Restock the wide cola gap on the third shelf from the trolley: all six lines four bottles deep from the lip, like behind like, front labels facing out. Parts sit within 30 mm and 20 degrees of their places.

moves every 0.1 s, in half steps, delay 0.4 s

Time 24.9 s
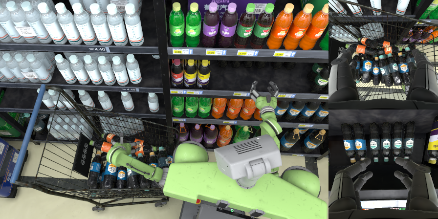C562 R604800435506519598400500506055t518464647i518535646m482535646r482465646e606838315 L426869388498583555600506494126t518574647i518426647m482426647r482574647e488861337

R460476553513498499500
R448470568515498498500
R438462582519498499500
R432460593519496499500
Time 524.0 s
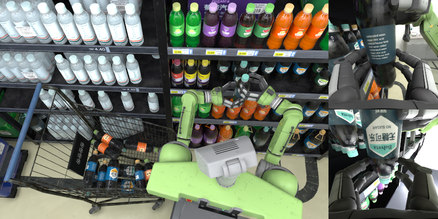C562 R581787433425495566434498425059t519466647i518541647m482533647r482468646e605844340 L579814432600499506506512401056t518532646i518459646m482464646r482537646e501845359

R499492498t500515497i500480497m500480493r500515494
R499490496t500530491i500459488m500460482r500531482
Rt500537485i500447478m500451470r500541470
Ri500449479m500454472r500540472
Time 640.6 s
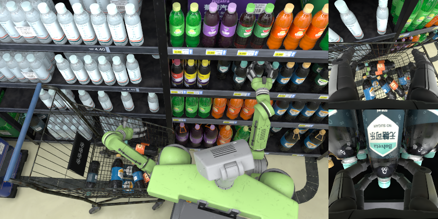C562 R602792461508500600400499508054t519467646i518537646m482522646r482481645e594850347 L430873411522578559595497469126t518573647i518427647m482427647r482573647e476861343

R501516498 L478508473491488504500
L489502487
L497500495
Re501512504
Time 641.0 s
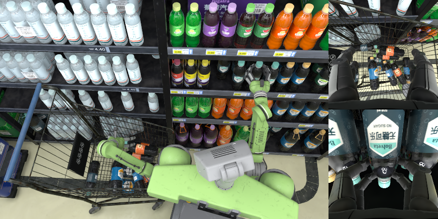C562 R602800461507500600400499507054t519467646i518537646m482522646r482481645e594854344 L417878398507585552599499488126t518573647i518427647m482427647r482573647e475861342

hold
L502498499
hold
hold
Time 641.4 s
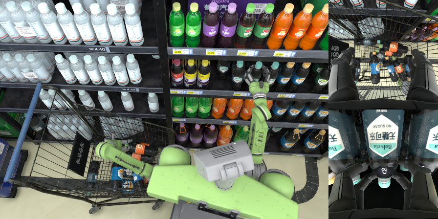C562 R602801461507499600400500507054t519467646i518537646m482523646r482481645e594855343 L413879394503587549600500493126t518573647i518427647m482427647r482573647e475861341

hold
L505498497
hold
hold
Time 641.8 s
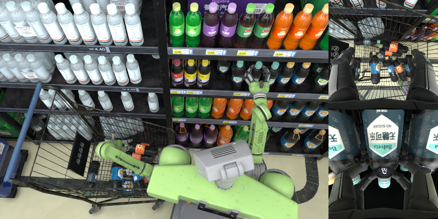C562 R602801461507499600400500507054t519467646i518537646m482523646r482481645e594855344 L413879394503587549600500493126t518573647i518427647m482427647r482573647e475861341

hold
hold
R501498496500500500500
hold
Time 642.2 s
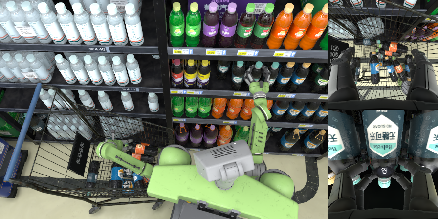C562 R602801461507499600400500507054t519467646i518537646m482522646r482481645e594855344 L414879394503587549600500493126t518573647i518427647m482427647r482573647e476861341

Ri501449477m501455473r501541475
Ri501449477m501455473r501541475
R501496496i501449477m501455473r501541475
Ri501449477m501455473r501541475
Ri501449477m501455474r501541475 L501498498
Ri501449477m501455474r501541475
R501498496t499532488i501455482m501460479r501536480 Lt500499500m500501500r500499500
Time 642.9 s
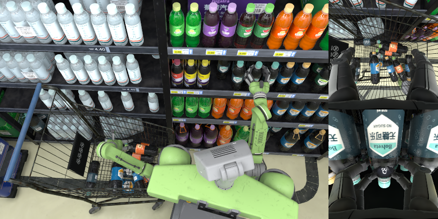C562 R602801461507499600400500507054t519467646i518537646m482522646r482481645e594855344 L414879394503587549600500493126t518573647i518427647m482427647r482573647e476861341

Rt500514497i501480496m501482494r501517494 L495504503501506504500t500493500i500506500m500507500r500493500
Rt500499500i500500501m500500501r500500501 L486512507500514506500t500489500i500511500m500511500r500489500
Ri500501500m500501500r500499500 L475522516499526510500t500490499i500510499m500511499r500489499
Rt500499500i500501500r500499500 L465530522498534514500t500492499i500510499m500510499r500490499
Rt500499500m500501499r500499499 L457536528497542518500t500494500i500510500m500511500r500489500
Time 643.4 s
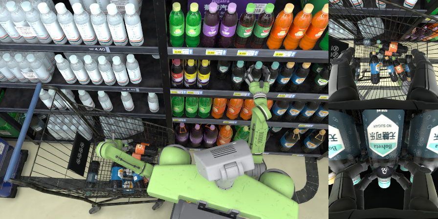C562 R602801461507499600400500507055t519466646i518537646m482523646r482481645e594855344 L413879395503587549600501492125t518570647i518429647m482429647r482570647e475862341

Rt500497500i500503500m500503500r500496500 L452538532496548522500t500495500i500511500m500512500r500488500
Rt500495500i500504500m500512500r500488500 L449536536496552524500t500494500i500512500m500512500r500488500
Ri500505499r500486500 L447536533496552524500t500493500i500504500m500505500r500495500
R503502482t500499501i500504500 L447536533494550523500t500492500i500505500m500504500r500496500
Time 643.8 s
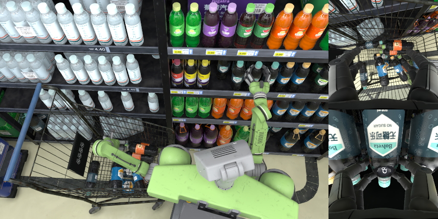C562 R602801461507499600400500507061t519464646i518540647m482526647r482478646e594855344 L408885398506588547596508473101t518559647i518442647m482442646r482557646e470863344

R500502463t499499501 L449534534494550523500t500492500
R499498444r500497500 L451534534494552523500t500497500i500513499m500513499r500487499
R498494431498498499500t500501500i500501500r500499501 L452534532496552524500t500502500i500501500m500501500r500499500
R509504430490490499500t500503500i500499500 L452534532496550524500t500498500i500499500
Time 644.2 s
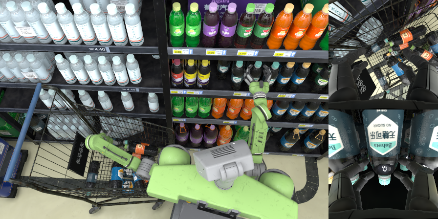C562 R602801460507499600400500507068t519460646i518544646m482536647r482465646e594856343 L395894407509591540574521436081t518550647i518453647m482454647r482546647e456863352

R520518435480478499500i500497500 L454534533496550524500i500496500
R528530450473468499500i500495500 L458530532496546524500
R532532467471464498500i500495500 L464524527496540522500
R529526479476470498500i500495500 L472516519496532515500
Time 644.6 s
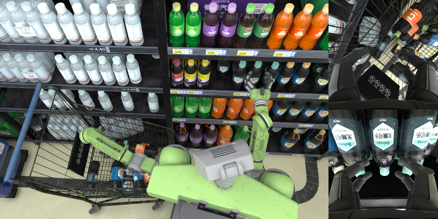C562 R601801449506501600400500506069t518460647i518545647m482537647r482463646e593858336 L386901413509594534545526415072t518547647i518459647m482459646r482540646e449860357

R521518485482480497500 L480510513497522512500
R509508490490488499500 L490506506498512508500
R504502493
L501498498
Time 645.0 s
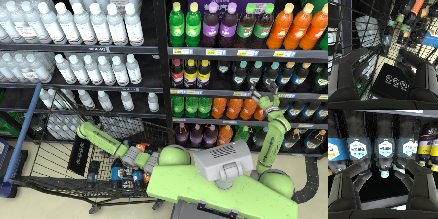C562 R606808440485519597401500485062t518462647i518541647m482537647r482463647e599855332 L377908420505596528512527405071t518544647i518456647m482456647r482544647e442855364

hold
hold
hold
L501498498
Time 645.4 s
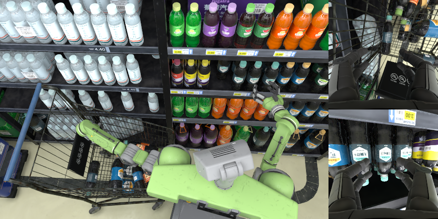C562 R607810439478525594403500477060t518462647i518538647m482537647r482463647e602853333 L375909421504596526503526403071t518544647i518456647m482456647r482544647e440852366

R503500497
R505500497
hold
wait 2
R501500496 L502500499
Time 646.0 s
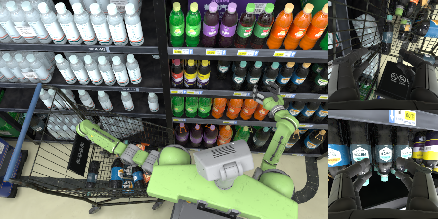C562 R608810439478525594403500477060t518462647i518538647m482537647r482463647e602853333 L375909421504596526503526404071t518544647i518456647m482456647r482544647e440852366

R501508496e501508502 L501508498e500514500
R501522496e501522502 L501520498e500526500
R502536499e501536504 L501534498e500538500
R502544499e501546502 L502542499e500544500
R502556499e499552498 L502554499e500550500
R501556496e499552498 L501556498e500550500
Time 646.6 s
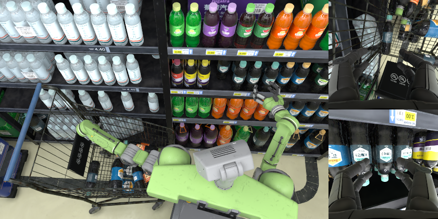C562 R608812439478525594403500477060t518462647i518538647m482537647r482463647e602855333 L375911421504596526503526404071t518544647i518456647m482456647r482544647e440855366

R501552496e499550498 L501550498e500548500
R501548496e500548500 L501548496e500546500
R503546497e499544502 L501542498e500546500
R502546499e499544502 L501542498e500546500
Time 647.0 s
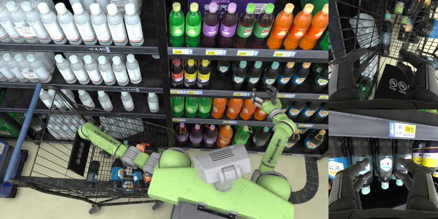C562 R608821439478525594403500477060t518462647i518538647m482537647r482463647e602863333 L375920421504596526503526404071t518544647i518456647m482456647r482544647e440862366

R501546498e499544502 L501542498e500544500
R501544496e499544502 L502544499e500544500
R501540496e501542502 L502540499e500544500
R501542498e501542502 L502540499e500544500
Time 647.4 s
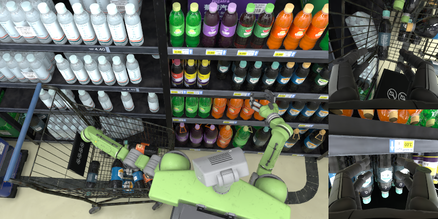C562 R608831439478525594403500477060t518462647i518538647m482537647r482463647e602873332 L375930421504596526503526404071t518544647i518456647m482456647r482544647e440872366

R501536498e501540504 L501536498e500542500
R503526497e504532509 L501526498e498538499
R503512497 L501510498
hold
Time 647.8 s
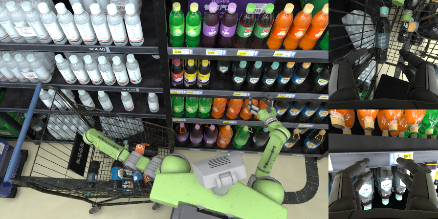C562 R608842439478525594403500477060t518462647i518538647m482537647r482463647e602885333 L375941421504596526503526404071t518544647i518456647m482456647r482544647e440884366

hold
hold
hold
L497510503502500509500
